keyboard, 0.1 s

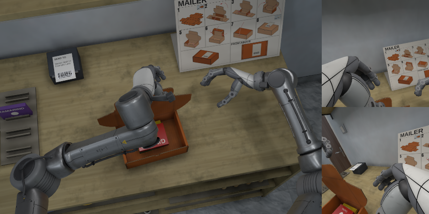R 170 1109 546, -71 58 -40, -50 -2 86, 75, tips 11 5 134, 25 97 135, 6 97 135, -11 98 131. L 1 986 511, 42 88 21, 28 9 -96, 36, tips 14 -25 134, 25 -76 136, 7 -77 135, -11 -77 132. Base. Camera 1298, 0 91 41, 100 0 0

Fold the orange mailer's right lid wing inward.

R> a10 w13 x1 L> f11 s1 x12 thumb 0 -3 0 index 0 3 0 middle 0 4 0 ring 0 4 0
